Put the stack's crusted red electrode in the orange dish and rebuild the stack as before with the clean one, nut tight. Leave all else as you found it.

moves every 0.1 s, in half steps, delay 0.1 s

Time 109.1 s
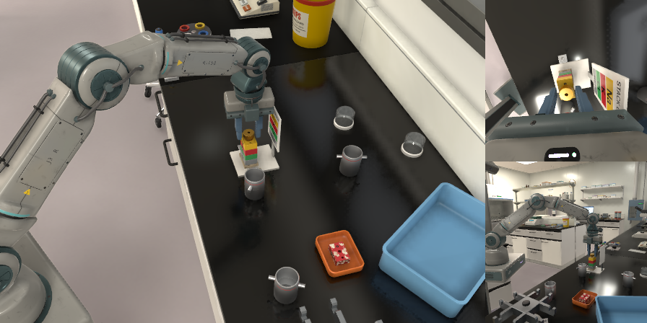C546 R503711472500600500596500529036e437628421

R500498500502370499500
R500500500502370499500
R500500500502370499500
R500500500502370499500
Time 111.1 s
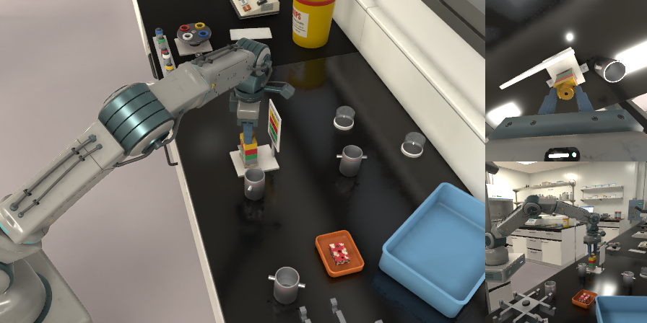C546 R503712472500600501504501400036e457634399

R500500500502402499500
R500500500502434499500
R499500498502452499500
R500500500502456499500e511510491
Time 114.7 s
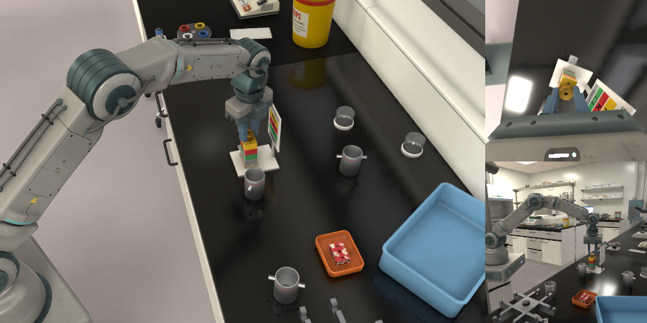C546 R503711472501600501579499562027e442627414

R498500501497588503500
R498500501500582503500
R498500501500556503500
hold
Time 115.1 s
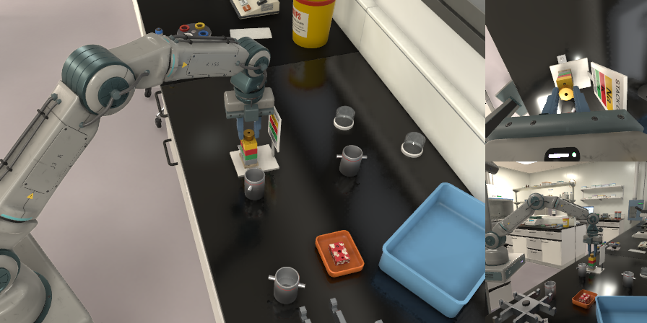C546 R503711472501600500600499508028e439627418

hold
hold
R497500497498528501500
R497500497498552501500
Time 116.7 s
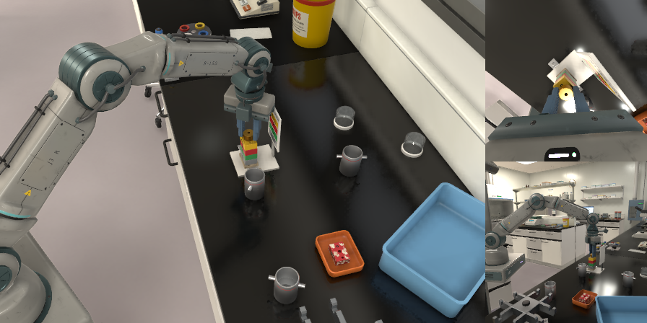C546 R503711472500600500593500464027e437628420

hold
hold
hold
hold
R500480500e503496492
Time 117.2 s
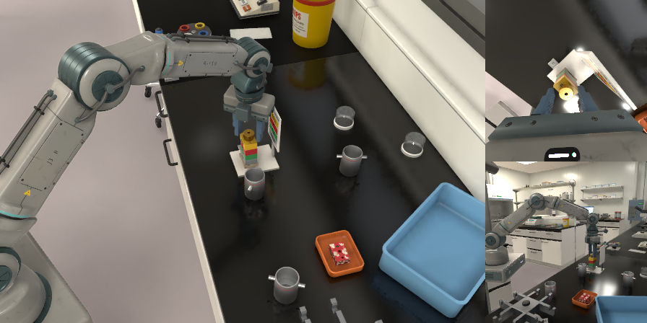C546 R503711472500600500593500462046e437628420

R497460497
R489440488
R475438477500498500534
R454454460
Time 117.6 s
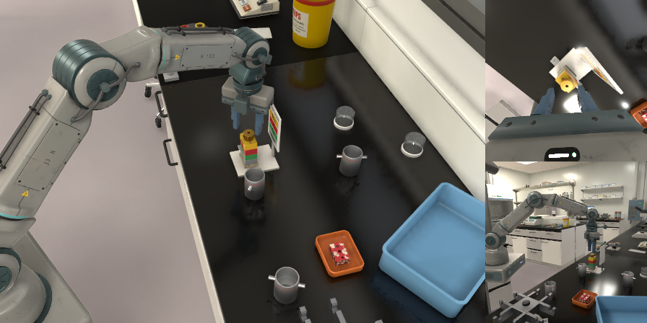C546 R501703471500600500592500462046e436625418

R440474447
R445488450
R462490466
R484496485
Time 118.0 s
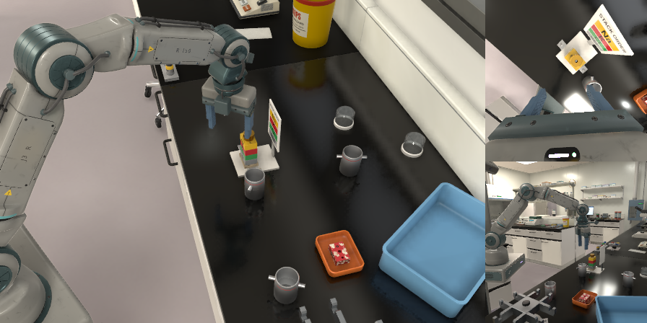C546 R491698462500600501593500463080e427613410

R495498494
hold
hold
hold
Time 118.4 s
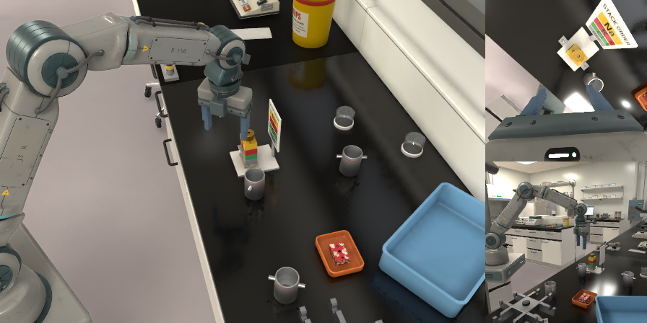C546 R490698460500600500593500463080e425611409

hold
hold
hold
hold
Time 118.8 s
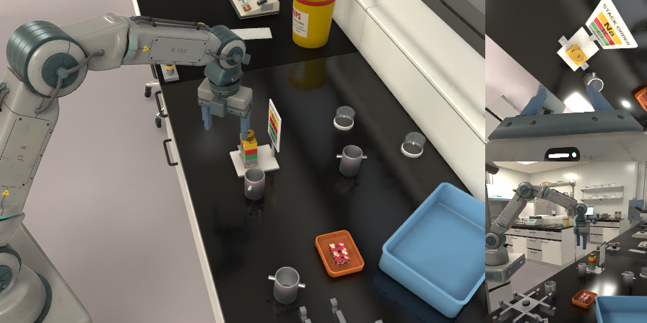C546 R490698460500600500593500463080e425611409

hold
hold
hold
hold
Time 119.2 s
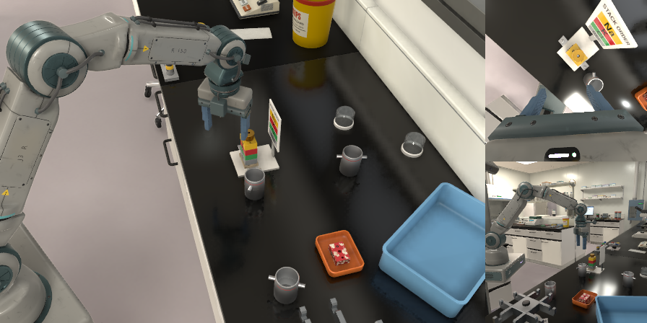C546 R490698460500600500593500463080e425611409

done
